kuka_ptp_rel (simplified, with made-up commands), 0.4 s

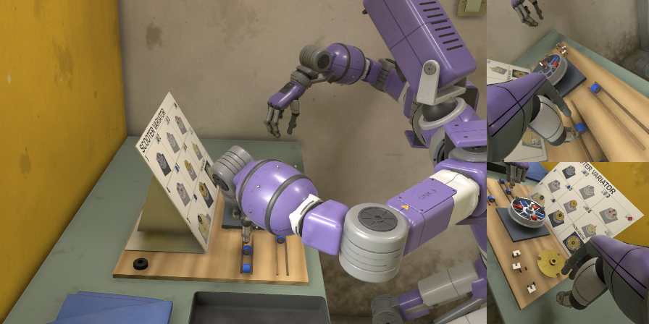R joints 127 83 -73 122 96 -68 5, 471 -271 149, 0 0 -100, 82 57 0, 29, tips 15 25 124, 23 69 126, 6 69 125, -10 40 66. L joints 118 52 -77 94 114 -74 -54, 525 152 65, -1 0 -100, 4 100 0, 11, tips 15 -29 124, 15 -65 126, 6 -44 74, -10 -40 66. Torso joints 251. Base. Camera 440 1114 657, 9 -91 -40, -99 -11 2

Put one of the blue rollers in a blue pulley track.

L: PTP_REL {A1 -0.53, A2 0.51, A3 0.12, A4 0.39, A5 -0.12, A6 0.78, A7 -0.04}
L: GRIP(10.7)
